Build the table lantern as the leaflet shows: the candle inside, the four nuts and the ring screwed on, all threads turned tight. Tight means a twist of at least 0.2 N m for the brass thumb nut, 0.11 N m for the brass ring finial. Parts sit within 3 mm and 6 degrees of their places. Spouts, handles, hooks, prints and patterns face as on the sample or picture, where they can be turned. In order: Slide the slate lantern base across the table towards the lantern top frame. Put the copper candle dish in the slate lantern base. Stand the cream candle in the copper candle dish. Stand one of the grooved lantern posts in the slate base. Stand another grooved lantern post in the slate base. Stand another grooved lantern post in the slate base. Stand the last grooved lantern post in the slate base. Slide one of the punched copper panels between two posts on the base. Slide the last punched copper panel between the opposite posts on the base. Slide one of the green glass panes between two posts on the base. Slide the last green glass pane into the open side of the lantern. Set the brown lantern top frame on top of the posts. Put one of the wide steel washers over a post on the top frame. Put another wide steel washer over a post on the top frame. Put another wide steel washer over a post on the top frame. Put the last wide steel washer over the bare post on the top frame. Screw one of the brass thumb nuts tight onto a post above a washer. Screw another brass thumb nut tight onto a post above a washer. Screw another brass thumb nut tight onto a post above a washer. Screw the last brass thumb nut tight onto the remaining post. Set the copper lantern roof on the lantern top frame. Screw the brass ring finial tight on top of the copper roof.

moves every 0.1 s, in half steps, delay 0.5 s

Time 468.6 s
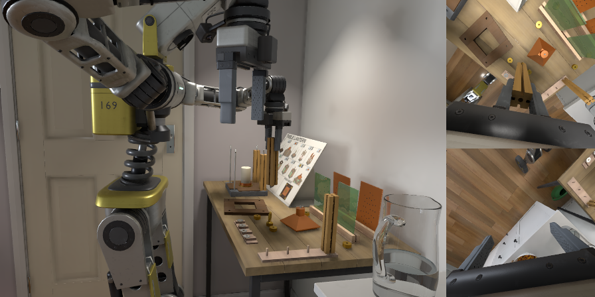C508 R512508372500600500544500590110e442468358 L546540519501600500568499427028e517499581

L472468597501476502500
L472468597500474500500
L472468597500474500500
L472468597501476502500
L473468594501476502500
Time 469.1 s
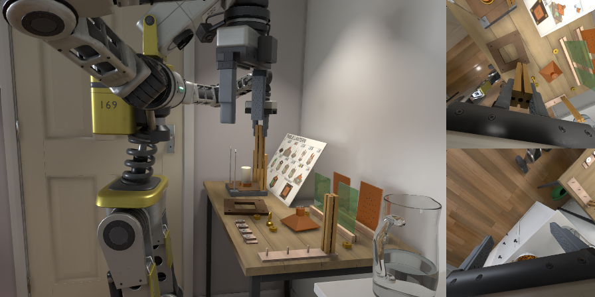C508 R512508373500600500544500590110e442468358 L537530549501600500585499447028e493494603

L472470597500476500500
L472474597500476500500
L471478598500474500500
L472486600502474499500
L470494601503476501500
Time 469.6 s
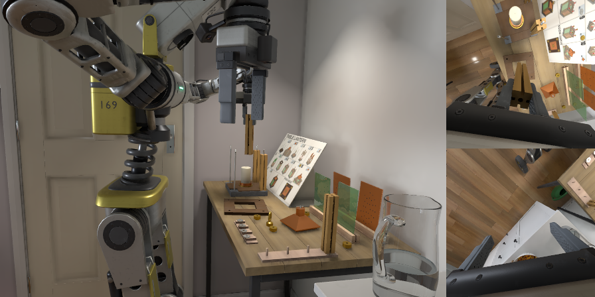C508 R512508373500600500544500590110e442468358 L530522573500600500594500467028e475491610

L470496601501476502500
L472498600500476500500
L475498590502478499500
L478498576502480499500e486504500
L486498555500486500500
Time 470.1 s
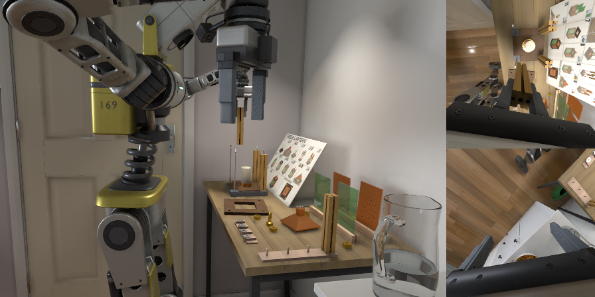C508 R512508372500600500544500590110e442468358 L522516601501600500600499490028e457489613

L490500533501492502500
L497500514
hold
hold
L500500500
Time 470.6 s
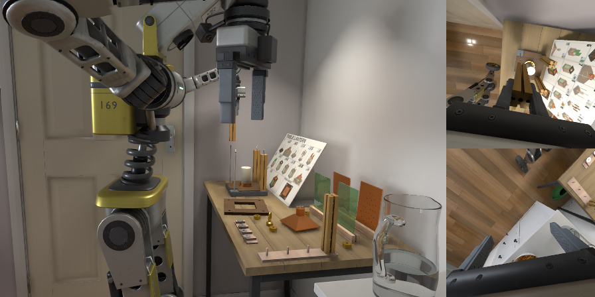C508 R512508373500600500544500590110e442468358 L514516626501600499599500512028e449488612

L500502500
L499512498
L501522497
L499524498
L500522500
L500518500
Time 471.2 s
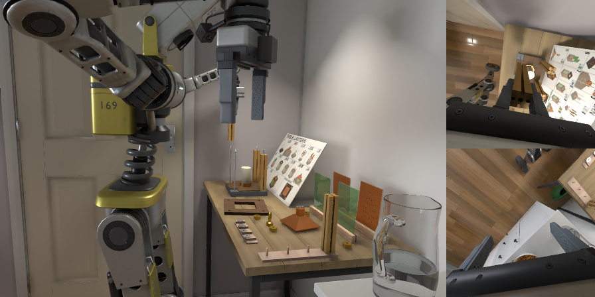C508 R512508373500600500544500590110e443468358 L514516628500600500599500513028e449488612

L500514500
hold
hold
L499500498
hold
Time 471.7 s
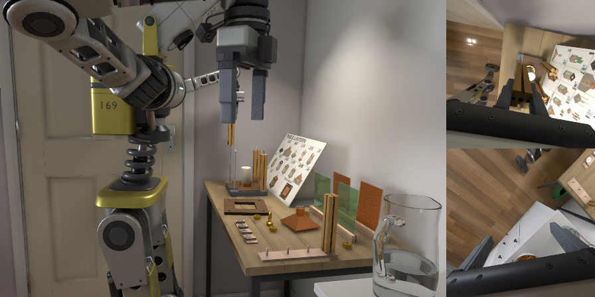C508 R512508373500600500544500590110e443468358 L514522628500600500599500513028e446488612

L500502500
L500510500
L500522500
L500540500
L500556500
L501564502
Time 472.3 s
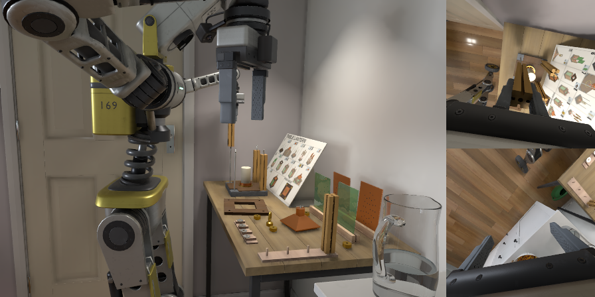C508 R512508372500600500544500590110e443468358 L514523628500600500599500513028e446488612

L500566500
L500566500
L500566500
L500568500e501508502
L500568500
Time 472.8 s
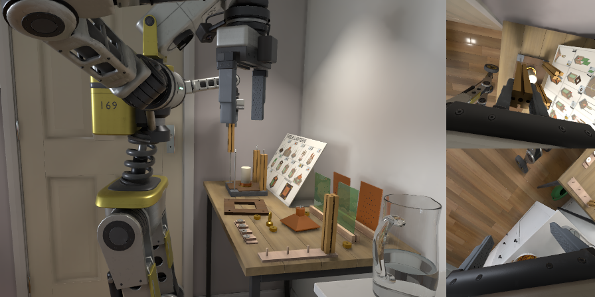C508 R512508372500600500544500590110e443468358 L514532628500600500599500513028e444487612

L501566502
L500564500
L500554500
L500542500
L500528500
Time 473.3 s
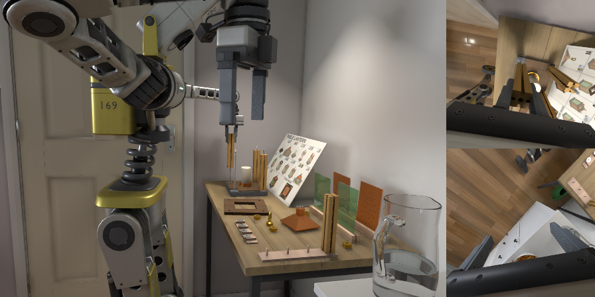C508 R512508372500600500544500590110e442468358 L514551628500600500599500513028e444488612

L500518500
hold
hold
L500502500
L500502500499498498500
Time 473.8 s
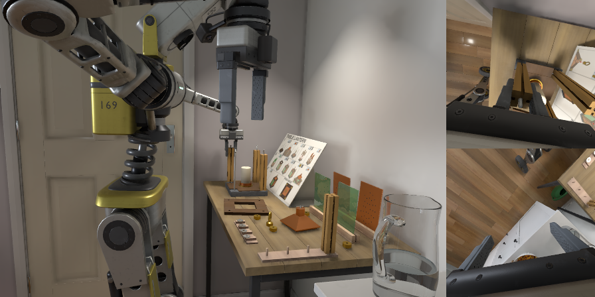C508 R512508373500600500544500590110e442468358 L514567628500600500599500513028e447488612

hold
L500502500500500500500
hold
L502502499500500500511
hold
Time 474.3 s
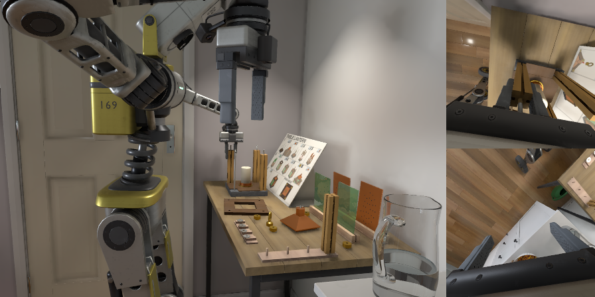C508 R512508372500600500544500590110e442468358 L514569628500600500599500514028e448489612

L500502500
hold
hold
hold
L500488500
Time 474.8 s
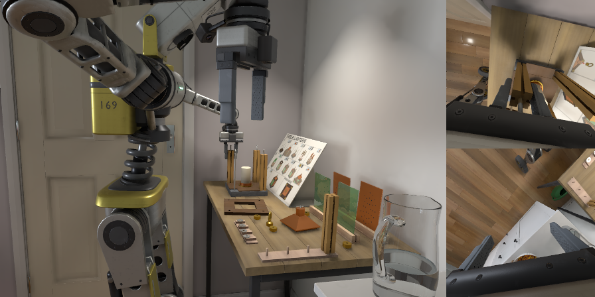C508 R512508372500600500544500590110e442468358 L514569628500600500599500514039e448489612

L500470500
L500446500
L502426499
L501422494
L505430485
L515454464
